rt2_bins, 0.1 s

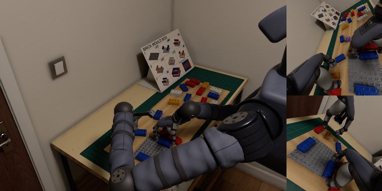R 458 51 49, 0 0 -100, 98 18 0, 65, tips 14 4 124, 24 85 125, 6 85 125, -11 43 56, -22 42 51. L 550 157 104, -1 0 -100, -65 76 1, 48, tips 15 -15 124, 24 -78 125, 6 -78 125, -10 -40 66, -21 -39 59. Camera -77 727 852, 58 -60 -55, -73 -68 -4

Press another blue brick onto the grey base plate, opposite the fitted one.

0 129 117 141 128 128 128 52 128 128 128 128 128 128 128 128 128 128 129 127 128 128 130 139 109 117 128 129 122 127 128 128 128 128 128 128 128 128 128 128 128 128 128 128 128
